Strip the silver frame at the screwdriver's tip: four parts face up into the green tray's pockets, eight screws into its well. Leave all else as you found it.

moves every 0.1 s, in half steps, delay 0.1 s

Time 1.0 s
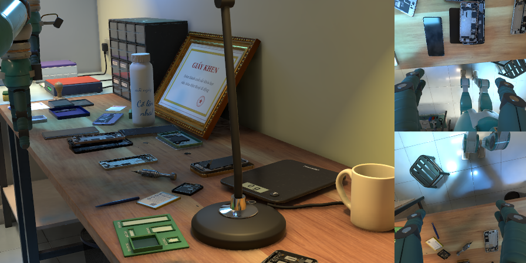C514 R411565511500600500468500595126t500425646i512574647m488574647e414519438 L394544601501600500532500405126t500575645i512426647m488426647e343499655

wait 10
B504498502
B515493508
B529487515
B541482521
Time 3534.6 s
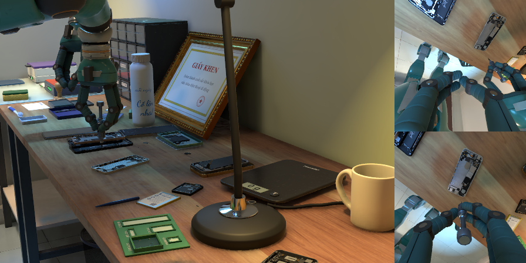C514 R443572541499600500596501471005t500489644i512511646m488511646e446498468 L424550571486588454583485447000t500506645i512496647m488494646e369513635

R504542497 L506506509505534491500t500491496i500507497m500507497
R500526500 L504506510504536489500t500499500i500502500m500501500
L502506510504534489500i500501500m500499500
L501506508504534489500
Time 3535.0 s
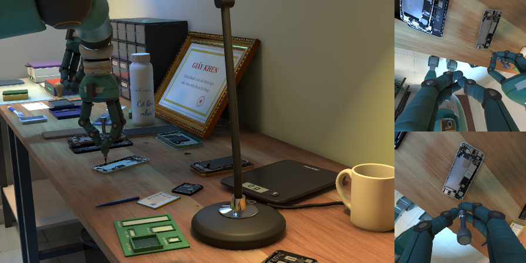C514 R444579541500600500596500472005t500489644i512511646m488511646e447501469 L424551574482590461565482426000t500504645i512497647m488496646e372513632

L503508508502534489500t500499499
L503508508500536490500m500501500
L503508508500534490500
L503508508500534488500i500502499
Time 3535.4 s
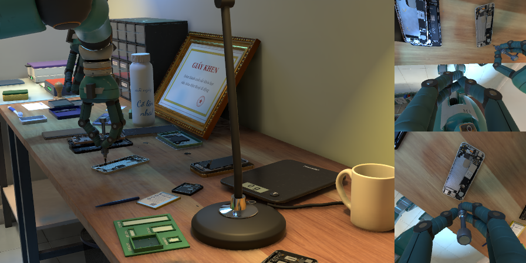C514 R444579541500600500596500472005t500489644i512511646m488511646e446501469 L425552575480592467546479414000t500505645i512496647m488495646e373514631

L503508508500534488500
L503508508500534490500
L503508508498534490500
L505508507496536488500
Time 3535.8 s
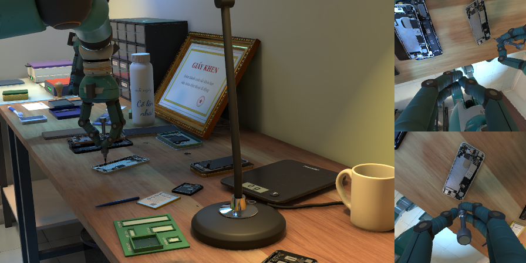C514 R444579541500600500596500472005t500489644i512511646m488511646e446501469 L426554577480594473521477405000t500505645i512497647m488495646e374515630

L505508505496536488500
L505506505496534490500
L503508506496534490500
L503508506494534491500
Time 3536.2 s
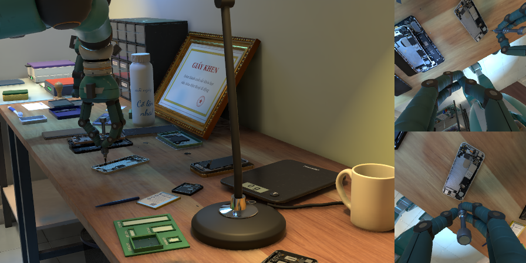C514 R444579541500600500596500472005t500489644i512511646m488511646e446501469 L427556579480595476490473404000t500505645i512497647m488495646e375516629

L507512507494534491500
L518530511495526493500
L528550512497516496500
L539568506
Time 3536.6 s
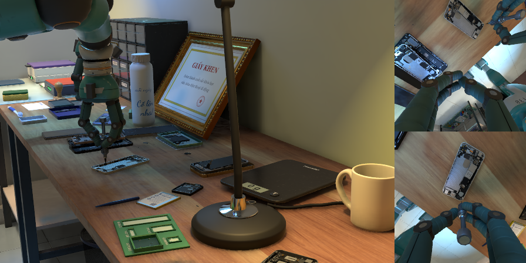C514 R444579541500600500596500472005t500489644i512511646m488511646e446501469 L429561581480595476468471410000t500505645i512497647m488495646e376520627

L548576494
L551580488
L549574488500500498500
L539560490
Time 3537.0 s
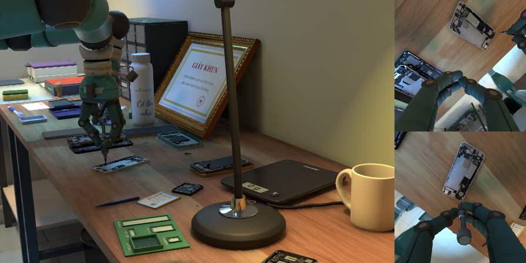C514 R444579541500600500596500472005t500489644i512511646m488511646e446501469 L440577579480595476467471410000t500505645i512497647m488495646e382526618

L527544493
L515524495
hold
hold
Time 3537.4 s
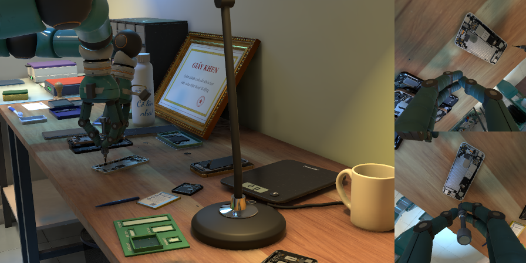C514 R444579541500600500596500472005t500489644i512511646m488511646e446501469 L445585578480595476467471410000t500505645i512497647m488495646e384529613

hold
Rt500519490
Re503522495
Re505536493
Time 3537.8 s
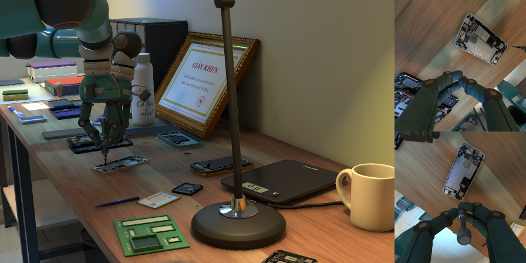C514 R444579541500600500596500472005t500489644i512511646m488511646e446501469 L445585578481595476467471410000t500505645i512497647m488495646e384529614

R500502498e505546493
Re503544495
Re503546493
hold
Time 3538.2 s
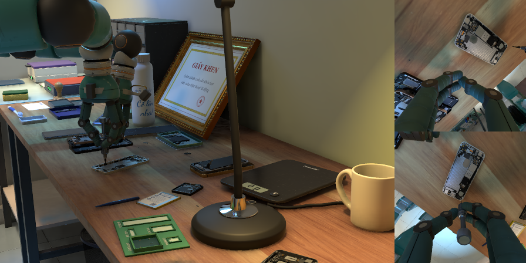C514 R444578541500600500596500472005t500489644i512511646m488511646e448512467 L445585578481595476467471410000t500505645i512497647m488495646e384529614

hold
hold
hold
R500500500500538500500
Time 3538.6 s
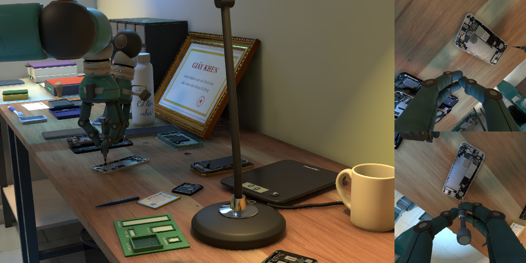C514 R444579541500600500596500472005t500489644i512511646m488511646e448513466 L445585578481595476467471410000t500505645i512497647m488495646e384529614

R500500502500578500500
R500500502500594500500
R502502502500588500500
R501508504500554500500
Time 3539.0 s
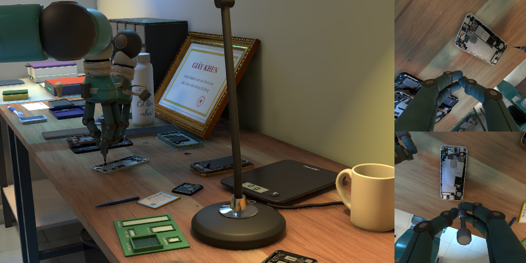C514 R444579541500600500568500427005t500489644i512511646m488511646e448514467 L445585578481595476467471410000t500505645i512497647m488495646e384529614

R499514506500520500500
R499516504
R500512500
R500506500
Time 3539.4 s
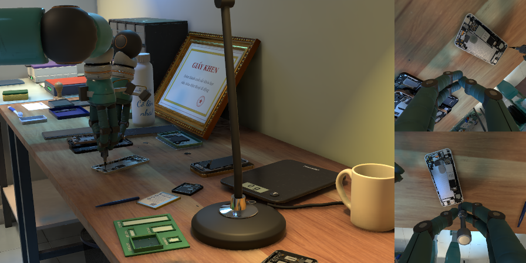C514 R444581542500600500555500417005t500489644i512511646m488511646e448515468 L445585578481595476467471410000t500505645i512497647m488495646e384529614

R500504500
R500504500
R500504500
hold
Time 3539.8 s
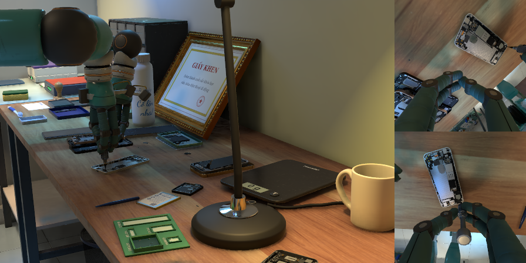C514 R444582542500600500556500417004t500489644i512511646m488511646e448516468 L445585578481595476467471410000t500505645i512497647m488495646e384529614

hold
hold
hold
hold
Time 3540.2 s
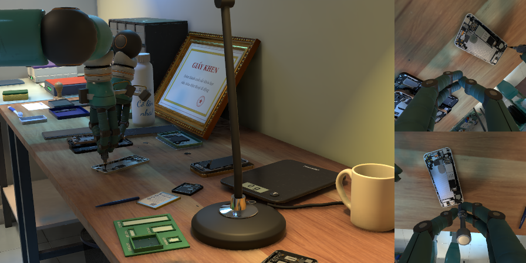C514 R444582542500600500556500417004t500489644i512511646m488511646e448516468 L445585578481595476467471410000t500505645i512497647m488495646e384529614

hold
hold
hold
hold
hold
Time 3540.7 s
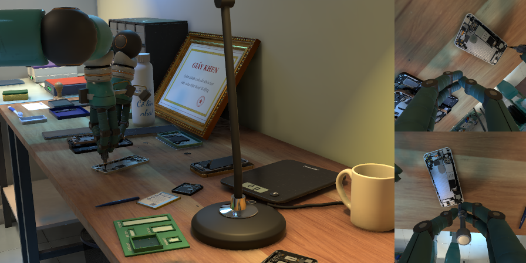C514 R444582542500600500556500417004t500489644i512511646m488511646e448516468 L445585578481595476467471410000t500505645i512497647m488495646e384529614

hold
hold
R500504498500470500500
R500504498498440500500
R500504498498416500500e500496498
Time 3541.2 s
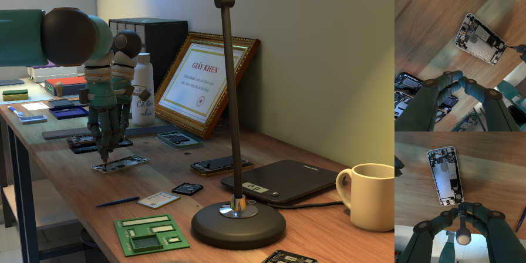C514 R444582542500600500567500426004t500489644i512511646m488511646e448516468 L445585578481595476467471410000t500505645i512497647m488495646e384529614

R498504498500402500500
R499504496500396500500
R499504496500396502500
R499504496500396502500e500498498
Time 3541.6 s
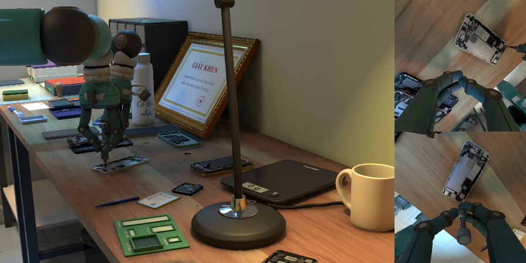C514 R444582541500600500599500486004t500489644i512511646m488511646e448516467 L445585578481595476467471410000t500505645i512497647m488495646e384529614

R499504496500394500500
R501504496500394500500
R502504498498402500500
R502504498498438500500
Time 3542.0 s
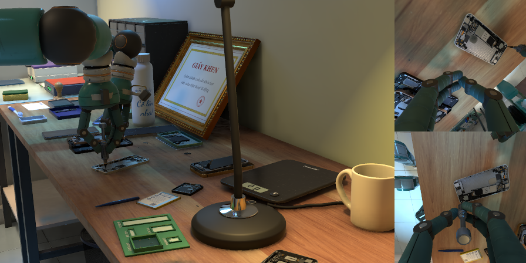C514 R444582541500600500581500558004t500489644i512511646m488511646e448515467 L445585578481595476467471410000t500505645i512497647m488495646e384529614

R500504498500476500500
hold
hold
hold
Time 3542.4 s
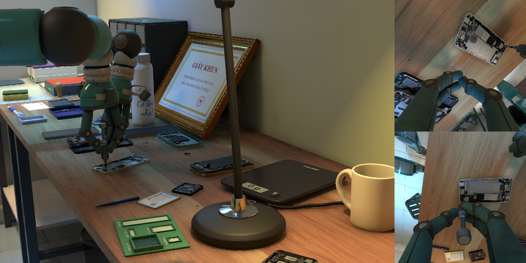C514 R444582541500600500569500572004t500489644i512511646m488511646e448516467 L445585578481595476467471410000t500505645i512497647m488495646e384529614

hold
hold
hold
hold
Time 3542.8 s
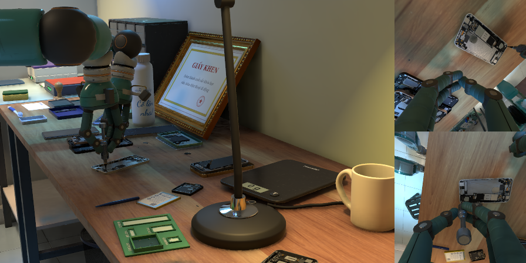C514 R444582541500600500569500572004t500489644i512511646m488511646e448516467 L445585578481595476467471410000t500505645i512497647m488495646e384529614

hold
hold
hold
hold
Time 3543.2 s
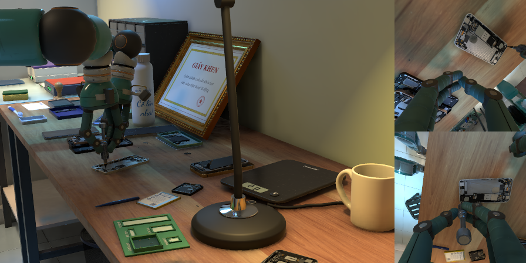C514 R444582541500600500569500572004t500489644i512511646m488511646e448516467 L445585578481595476467471410000t500505645i512497647m488495646e384529614

hold
R500504500500470500500e500494502
R502504500498438500500
R502504498498416500500
